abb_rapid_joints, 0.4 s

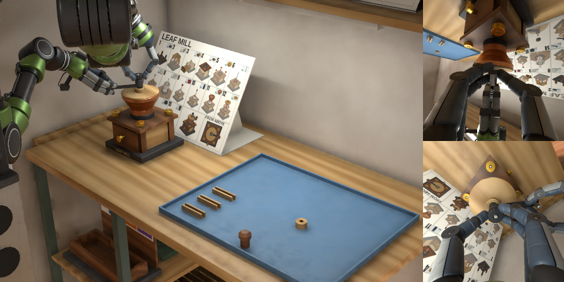R joints -51 58 43 -38 -100 -95, 557 272 232, -3 3 -100, -75 66 4, 16, tips 0 -16 144, 12 16 145, -12 19 146. L joints 38 -10 125 38 -62 -152, 496 328 198, 59 -57 -57, 70 72 0, 4, tips 0 13 145, 12 -7 147, -12 -9 145. Torso joints 713. Base. Camera -564 -1135 880, 64 64 -44, 70 -72 -3
T_ROB_R: MoveAbsJ [-51.1,58.2,42.9,-38.4,-100.0,-94.7], vmax, fine, tool0;
T_ROB_R: g_MoveTo 16.5;
T_ROB_R: Set_thumb [0.0,-15.8,143.6];
T_ROB_R: Set_index [11.5,16.3,144.9];
T_ROB_R: Set_middle [-11.5,19.1,146.0];
T_ROB_L: MoveAbsJ [38.0,-10.5,125.0,37.6,-61.6,-152.3], vmax, fine, tool0;
T_ROB_L: g_MoveTo 4.0;
T_ROB_L: Set_thumb [0.0,12.8,144.8];
T_ROB_L: Set_index [11.5,-7.4,146.8];
T_ROB_L: Set_middle [-11.5,-9.1,145.3];
Set_torso [713.1];
Set_base [0.0,0.0,0.0];

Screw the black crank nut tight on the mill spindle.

T_ROB_R: MoveAbsJ [-51.1,59.3,40.5,-38.9,-101.0,-91.8], vmax, fine, tool0;
T_ROB_R: g_MoveTo 1.5;
T_ROB_R: Set_thumb [0.0,-4.3,139.6];
T_ROB_R: Set_index [11.5,9.7,143.0];
T_ROB_R: Set_middle [-11.5,5.9,142.0];
T_ROB_L: MoveAbsJ [37.7,-10.5,125.0,37.3,-61.5,-152.1], vmax, fine, tool0;
T_ROB_L: g_MoveTo 0.0;
T_ROB_L: Set_thumb [0.0,6.0,142.0];
T_ROB_L: Set_index [11.5,-3.3,145.3];
T_ROB_L: Set_middle [-11.5,-4.2,144.1];
Set_base [0.0,-0.1,0.0];
